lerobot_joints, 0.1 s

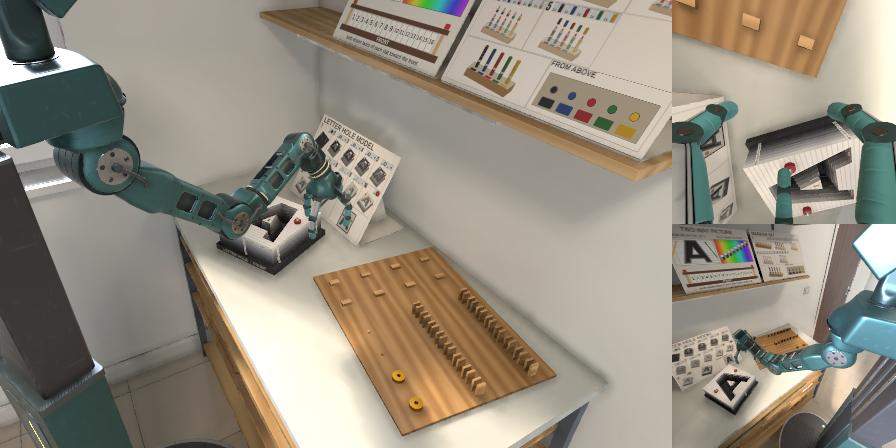R joints 2 40 77 -24 -89 -143, 613 -57 974, -5 4 -100, -71 70 6, 116, tips 0 -68 153, 56 32 153, -57 33 153. Torso joints 724. Base. Camera -273 -758 1713, 67 49 -55, 60 -80 1
{"j1.pos": 1.8, "j2.pos": 40.1, "j3.pos": 77.2, "j4.pos": -24.2, "j5.pos": -89.3, "j6.pos": -143.3, "grip.pos": 78, "thumb_x.pos": 0.0, "thumb_y.pos": -67.7, "thumb_z.pos": 152.8, "index_x.pos": 56.0, "index_y.pos": 32.3, "index_z.pos": 152.6, "middle_x.pos": -57.0, "middle_y.pos": 32.9, "middle_z.pos": 152.8, "t1.pos": 724.2, "forward.pos": 0.0, "left.pos": 0.0, "turn_left.pos": 0.0}

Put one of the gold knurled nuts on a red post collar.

{"j1.pos": 8.1, "j2.pos": 39.9, "j3.pos": 75.8, "j4.pos": -24.3, "j5.pos": -90.4, "j6.pos": -144.1, "grip.pos": 67, "thumb_x.pos": 0.0, "thumb_y.pos": -61.8, "thumb_z.pos": 152.8, "index_x.pos": 46.1, "index_y.pos": 26.4, "index_z.pos": 152.6, "middle_x.pos": -47.9, "middle_y.pos": 27.9, "middle_z.pos": 152.8, "t1.pos": 724.2, "forward.pos": 0.1, "left.pos": 0.0, "turn_left.pos": 0.0}
